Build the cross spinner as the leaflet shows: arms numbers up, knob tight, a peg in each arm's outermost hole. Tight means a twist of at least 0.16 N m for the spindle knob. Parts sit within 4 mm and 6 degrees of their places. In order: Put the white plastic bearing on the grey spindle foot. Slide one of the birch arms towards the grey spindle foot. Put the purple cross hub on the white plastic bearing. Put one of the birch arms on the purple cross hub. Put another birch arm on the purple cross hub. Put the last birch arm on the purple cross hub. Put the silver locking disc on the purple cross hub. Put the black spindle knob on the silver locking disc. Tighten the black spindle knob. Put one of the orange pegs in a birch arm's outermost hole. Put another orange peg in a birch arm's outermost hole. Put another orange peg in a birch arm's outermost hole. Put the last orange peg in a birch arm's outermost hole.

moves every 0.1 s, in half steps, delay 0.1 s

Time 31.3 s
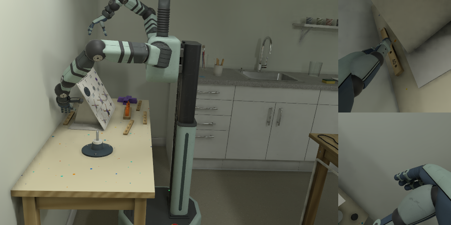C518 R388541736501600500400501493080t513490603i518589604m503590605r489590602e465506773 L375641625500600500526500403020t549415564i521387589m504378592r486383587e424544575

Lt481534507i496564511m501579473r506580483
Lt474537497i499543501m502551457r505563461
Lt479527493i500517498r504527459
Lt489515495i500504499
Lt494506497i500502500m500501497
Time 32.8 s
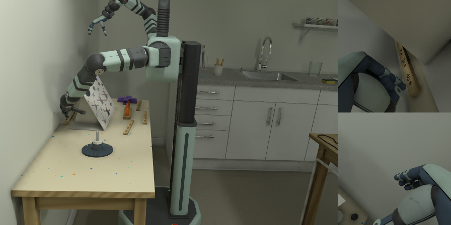C518 R388541736501600500400501493080t513490603i518589604m503590605r489590602e465506773 L369646641471593524517530406000t517463568i514460605m505463563r492466556e425558575

L496506518511502513500
L499502508505500507500
hold
hold
hold
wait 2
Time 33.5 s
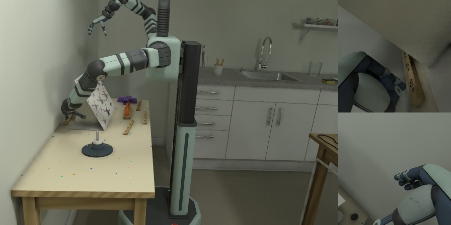C518 R388541736501600500400501493080t513490603i518589604m503590605r489590602e465506773 L367647644464588531514538408000t517463568i514460605m505463563r492466556e425565576

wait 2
L500508500
L498516504
L500518504
L500514500
L502510498
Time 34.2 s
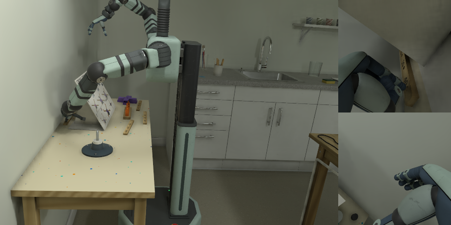C518 R388541736501600500400501493080t513490603i518589604m503590605r489590602e465506773 L367650645464588531514537408000t517463568i514460605m505463563r492466556e425568578

hold
hold
hold
L505502476
L507504455
L509502443
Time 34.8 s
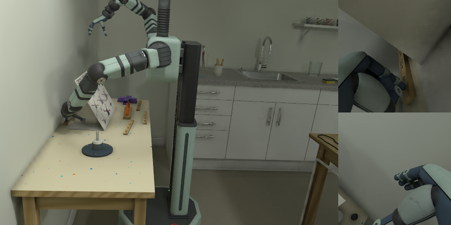C518 R388541736501600500400501493080t513490603i518589604m503590605r489590602e465506773 L367651643464588531514538408000t517463568i514459605m505463563r492466556e425569578

L509502439e520504468
L509502439
L507502438
L509502439i501503499
L507500438
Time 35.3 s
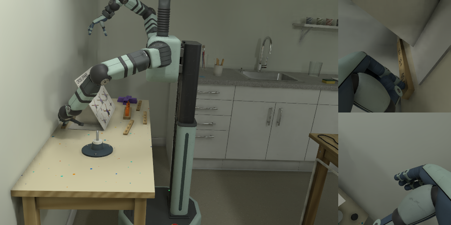C518 R388541736501600500400501493080t513490603i518589604m503590605r489590602e465506774 L368651628464588531514538408000t517463568i514457605m505463563r492466556e430568570

L507502438
L509502439i500504499
L509502439i500503499
L509502441i500504499
L509502441i501504499
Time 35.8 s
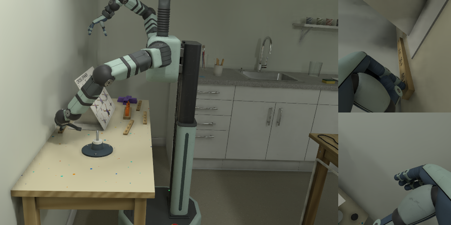C518 R388541736501600500400501493080t513490603i518589604m503590605r489590602e465506774 L370651612464588531514538408000t517463568i514459605m505463563r492466556e435568564

L509502439
L509502439
L509502441i500503499
L509502441i500502499
L509502439
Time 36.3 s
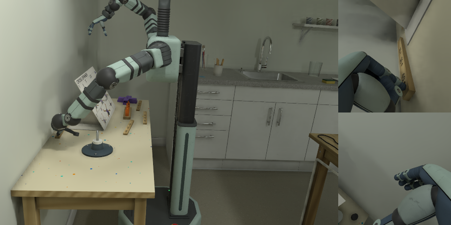C518 R388541736501600500400501493080t513490603i518589604m503590605r489590602e465506774 L371651597464588531514538408000t517463568i515461604m505463563r492466556e439570560

L509502441
L509502443
L511500441
L513500443
L518502450i499499501
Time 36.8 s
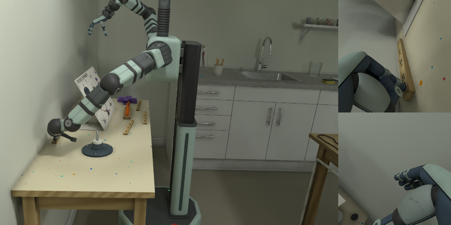C518 R388541736501600500400501493080t513490603i518589604m503590605r489590602e465506774 L373651581464588531514538408000t517463568i515462604m505463563r492466556e443576558

L525502457i499498501
L531500461i499500500
L530500463i500503499
L528500469
L525500475i500503499
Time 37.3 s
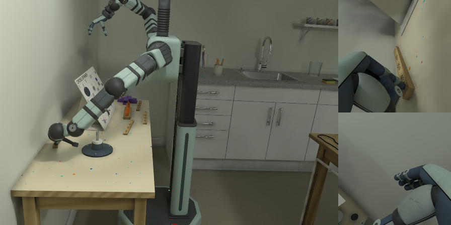C518 R388541736501600500400501493080t513490603i518589604m503590605r489590602e465506774 L379651569463588531514538408000t517463568i514459605m505463563r492466556e448579556

L516500486
L509500495i500503499
L504500498500500498500
L502500500i500503499
hold
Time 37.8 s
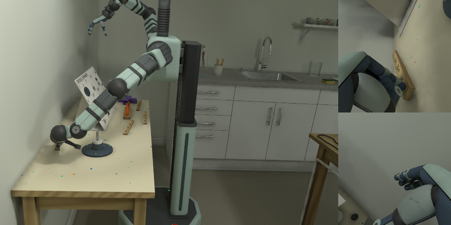C518 R388541736501600500400501493080t513490603i518589604m503590605r489590602e465506774 L382651566464588531514538408000t517463568i514460605m505463563r492466556e450579554

L504498502
L506484501e502478486
L506468501e503456476
L507458507500492498500i500499500
L511458513501480494500
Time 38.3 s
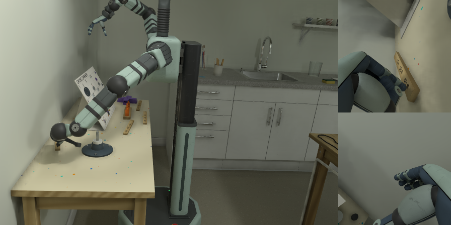C518 R388541736501600500400501493080t513490603i518589604m503590605r489590602e465506773 L382648566464588531514538408000t517463568i515462604m505463563r492466556e451574551

L508472519501466490500
L503488525502454486500
L501496526502448482500
L501496528502446482500
L499496528502446482500
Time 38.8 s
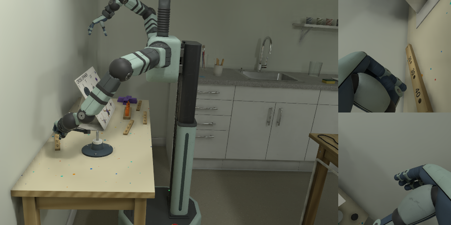C518 R388541736501600500400501493080t513490603i518589604m503590605r489590602e465506773 L383643571466592520548535420000t517463568i515462604m505463563r492466556e455556544

L499496528502446484500
L499496528502446484500
L497496528502446482500e500492500
L495496528502446482500
L497498528502446484500
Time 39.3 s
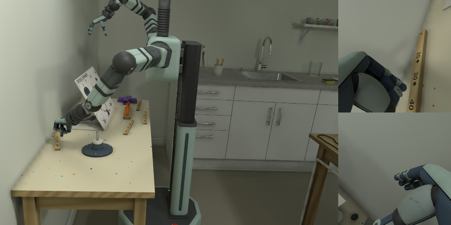C518 R388541736501600500400501493080t513490603i518589604m503590605r489590602e465506773 L383642578475597507586525455000t517463568i515462604m505463563r492466556e458550543

L497496528502446484500
L497496526502446482500
L495496526502446482500
L495496524502450484500
L498496520501458488500
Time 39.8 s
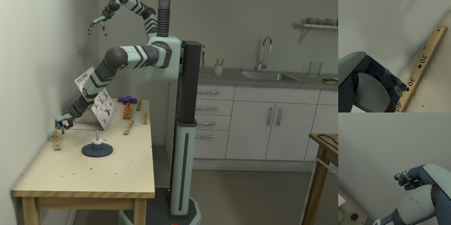C518 R388541736501600500400501493080t513490603i518589604m503590605r489590602e465506773 L382642585491600501599509504000t517463568i515462604m505463563r492466556e448547548

L500498516501466490500
L501498512501476492500
L501496506501484494500
L502498502498492498500
hold
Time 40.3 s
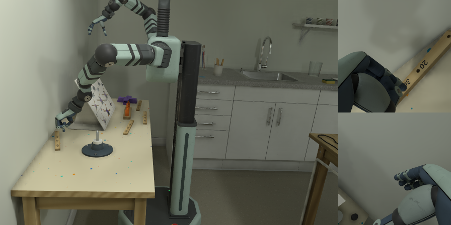C518 R388541736501600500400501493080t513490603i518589604m503590605r489590602e465506773 L382641589500600500595500532000t517463568i515462604m505463563r492466556e438545557

L502500500500500500500
hold
Li499497501
Lt500499503i499494502m500500503
Lt499506524i499477505m499498517
Lt496526536i501461503m499480535
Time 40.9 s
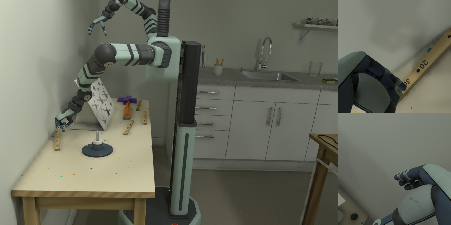C518 R388541736501600500400501493080t513490603i518589604m503590605r489590602e465506773 L382642589500600500595500532000t517463568i515460604m505464563r492466556e437545557

Lt496542531i504461500m500454538
Lt497542514m501455525
Lt499524502i502484497
Lt500511498i503491498m501484500
Lt500505499
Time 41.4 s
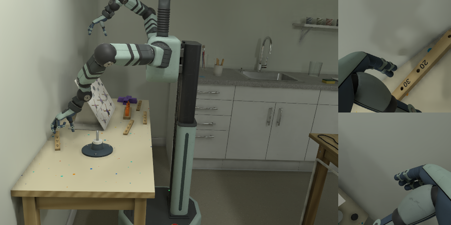C518 R388541736501600500400501493080t513490603i518589604m503590605r489590602e465506773 L382642589500600500595500532071t513503605i517418606m505422606r492466556e437545557

hold
hold
hold
hold
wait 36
L489504505500498500500t499492501i500507501m500503499
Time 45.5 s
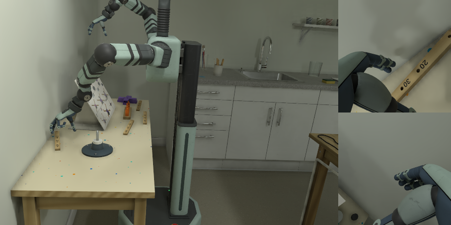C518 R388541736501600500400501493080t513490603i518589604m503590605r489590602e465506773 L382642589500600500595500532080t513511603i520411604m505411606r492466556e437545557

L475510511t499488501i500510501m500506499
L470518513500498500500t500487501i500512501m500509500
L475526511500498500500t500488500i500511500m500510500e477526522
L487532507t500495500i500505500m500511500
L498534502t500495500i500504500m500505500
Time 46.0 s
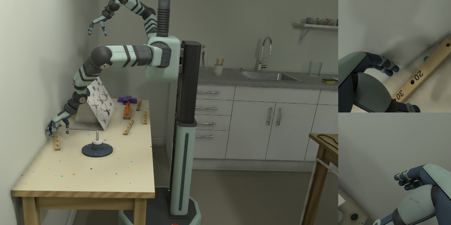C518 R388541736501600500400501493080t513490603i518589604m503590605r489590602e465506773 L375647592500600500594500534059t513495604i520426605m505422605r492466556e433549562

L502530498i500503500m500505500
L504524498t500495500i500502500m500501500r500500499
L502514500t500488499i500504500m500504500r500500498
Lt499500500i500501500m500502500r500500499
Lt500503500
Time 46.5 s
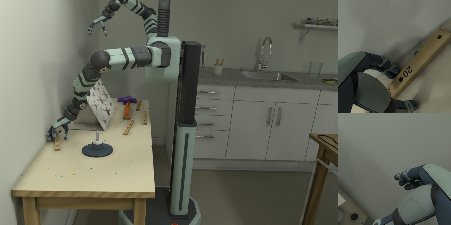C518 R388541736501600500400501493080t513490603i518589604m503590605r489590602e465506773 L375653592500600500594500534045t513487604i520430605m505428605r492466555e431553565

Lt500507500r500500501
Lt500505500i500499500
Rr500499500 Lt500504500
Ri501500500m501500500r500483501 Lt500501500
Ri502500500r501456489 Lt500499500
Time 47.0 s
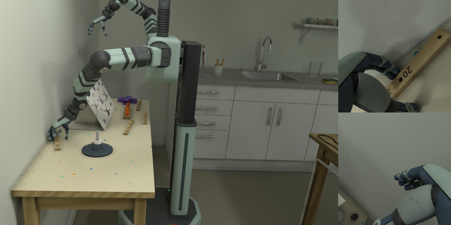C518 R388541736501600500400501493080t513490603i518589604m503590605r489589602e465506773 L375653592500600500594500534051t512494604i520430605m505429605r492466556e431553565

Rm502500500r502447464
Rr502464455
Rr501487466
Li501499500
Rr500500495
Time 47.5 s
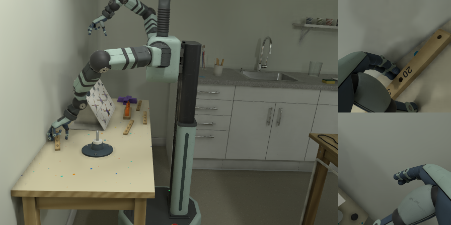C518 R388541736501600500400501493080t513490603i520589604m505590605r491534559e465506773 L375653592500600500594500534050t512493604i520430605m505429605r492466556e431553565

Rt500501500i500496501m500498500 Lt500498500i500501500m500502500
Rt500505501i500495501m500495500 Lt500494500i500505500m500505500
Rt500504501 Lt500491500i500509500m500508500
Rt500505501m500499500 Lt500489500i500512500m500510500
Rt500502500m500498500 Lt500489500i500512500m500511500
Rt500501500 Lt500490500i500512500m500511500
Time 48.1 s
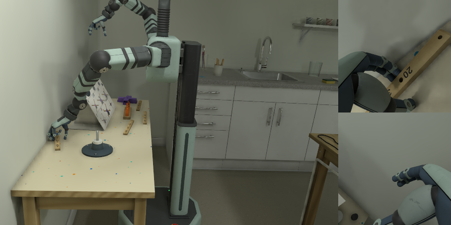C518 R388541736501600500400501493078t513493604i520584605m505585605r491534556e465506773 L375653592500600500594500534039t512487604i520435605m505435605r492466556e431553565

Lt500490500i500506500m500505500
Lt500497500i499505500m500505500
Lt501496499i499504499m500503499
Lt502485495i498510497m500508497r500500498
Lt503473489i498514494m499512494
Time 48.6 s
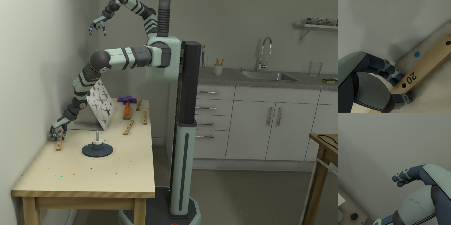C518 R388541736501600500400501493076t513495604i520584605m505584605r491534556e465506773 L375653592500600500594500534019t512478605i520447606m505446605r492466556e431553565

Lt504471487i498515494m499513493r500500497
R504504500 L504498498t503471488i498516494m499515494
R508528503500494502500 L504490498r500500498
R513556510500486502500 L500478500r500500498
R516578516500480502500 L500464502t503472488m500514493r500500498
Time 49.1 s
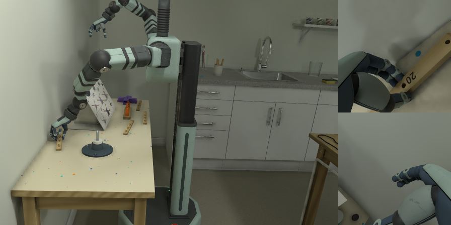C518 R389545736500600500401500490076t513495604i520584605m505584605r491534556e465509775 L376652591500600500594500534016t512476604i521448605m505447605r492466552e431553564

R518594518500478500500e501586544 L502454502t503475490i497513495m500512494r500500498
R518600518500476500500e497604542 L502452500500498500500t503477492i497512496m499511495r500500498
R518600518500476500500e502608534 L502458498t503479492i497511496m498510495r500500498
R518600516500478500500e513604528 L502474498t503480493i498510497m499510496r500499498
R520598516502478500500 Lm500509496
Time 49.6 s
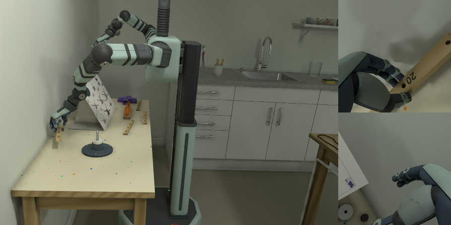C518 R393569741500600500404500471076t513495604i520584605m505584605r491534556e466534786 L375642592500600500594500535016t512477604i520448605m505447605r492466549e433546562

R520598516502476500500
R518598516500476502500 Lr500499499
R518598516500478502500 Lt502481494
R518598516500476500500
R518598516500476500500
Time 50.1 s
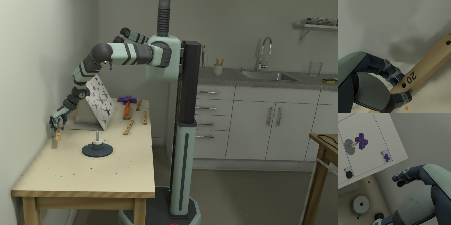C518 R398599747500600500414500449076t513495604i520584605m505584605r491534556e475556789 L375641592500600500594500535016t512477604i521448606m506447605r492464547e433545562

R518598516500478500500
R522598519500476500500
R526594523500476502500 Lt503479493m499510496
R533590532500478502500
R536580536500478502500
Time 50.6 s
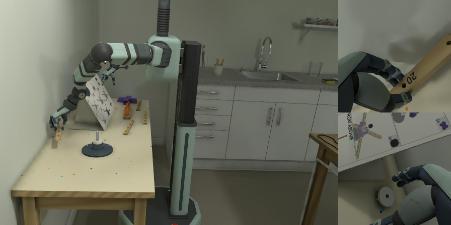C518 R404626753500600500427500432076t513495604i520584605m505584605r491534556e483566788 L375641591500600500594500535016t512477604i521448606m506447605r492464547e433545562

R529568527500484500500
R517554514500492500500
R507530505
hold
hold
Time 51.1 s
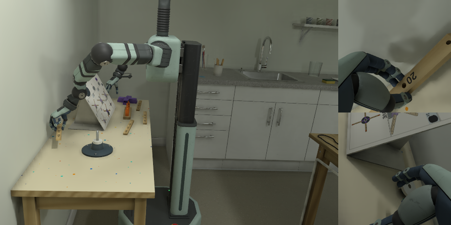C518 R409641759500600500434500425076t513495604i520584605m505584605r491534556e485568788 L375641592500600500594500535016t513477604i521448606m506447605r492464547e433545562

hold
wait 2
R502496496
hold
R504498498
hold
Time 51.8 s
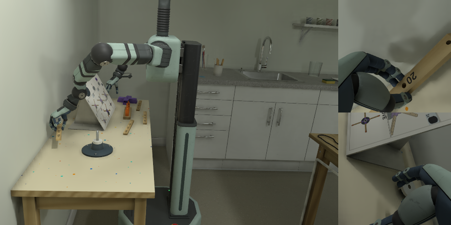C518 R409640758500600500434500425076t513495604i520584605m505584605r491534556e485568788 L375641592500600500594500535016t513477604i521448606m506447605r492464547e433545562

hold
R523494507500504500500
R547490515500508500500
R568488524500512500500
R579486529502514500500
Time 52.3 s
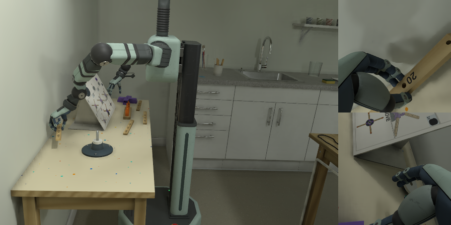C518 R416639761500600499431500428076t513495604i520584605m505584605r491534556e492570786 L375641592500600500594500535016t513477604i521448606m506447605r492464547e433545562

R581488531502514500500
R575494529500514500500e574512468
R552512520500510500500
R529524509
R512518503500502500500
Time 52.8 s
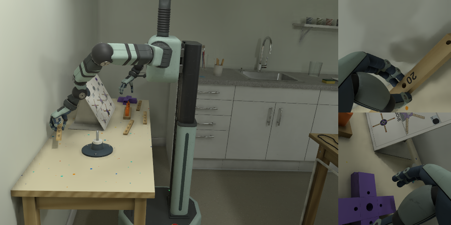C518 R434639768499600500423500436076t513495604i520584605m505584605r491534556e513574778 L376641591500600500594500535016t513477604i521448606m506447605r492464547e433546562

R504508500
hold
hold
R502510498
R500526498500498498500
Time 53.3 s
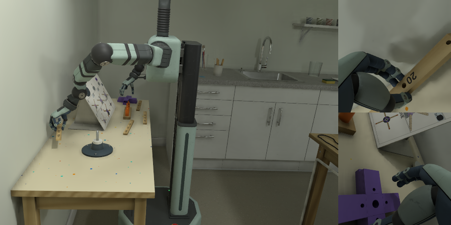C518 R435641768499600500423500437076t513495604i520584605m505584605r491534556e514575778 L375641592500600500594500535016t513477604i521448606m506447605r492464547e433546562

R500534500
R500536500
R500530498
R502522498
R502512498e498512496
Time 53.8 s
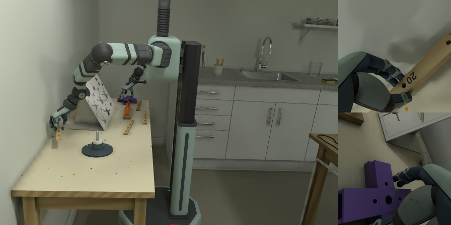C518 R434650768501600500423501436076t513495604i520584605m505584605r491534556e511577778 L375641592500600500594500535016t513477604i521448606m506447605r492464547e433546562

R502502498
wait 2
Rt500503500i500498500m500498500
Rt500506500i500495500m500495500
Rt500509500i500492500m500492500
Rt500511500i500490500m500490500
